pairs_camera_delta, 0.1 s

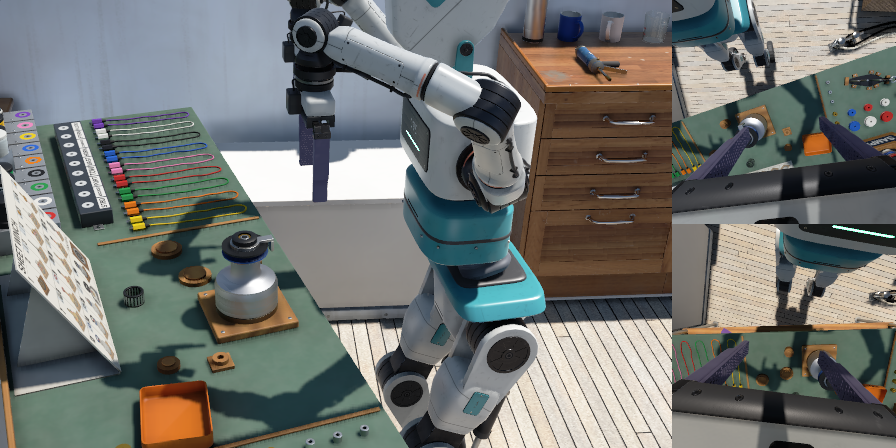R -66 -229 1935, -3 87 50, 19 49 -85, 128. L -40 -83 1592, -3 87 50, 19 49 -85, 128. Base. Camera 1116, 2 -87 -50

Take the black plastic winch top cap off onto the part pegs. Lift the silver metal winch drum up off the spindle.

R: position x=-4 y=+1 z=+1 rotation rx=+0.0 ry=+0.2 rz=-0.3 | L: position x=-4 y=+1 z=+1 rotation rx=+0.0 ry=+0.2 rz=-0.3 | base forward=+41 left=-1 turn_left=-2.8
